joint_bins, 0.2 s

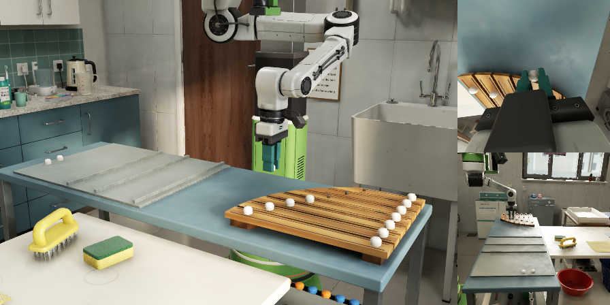R joints -106 90 113 111 -82 -69 83, 560 301 91, -1 0 -100, -100 1 1, 21. Torso joints 503. Base. Camera 1669 876 470, -81 -52 -27, -54 84 0

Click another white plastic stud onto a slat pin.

125 130 127 100 115 130 162 0 127 128 128 128
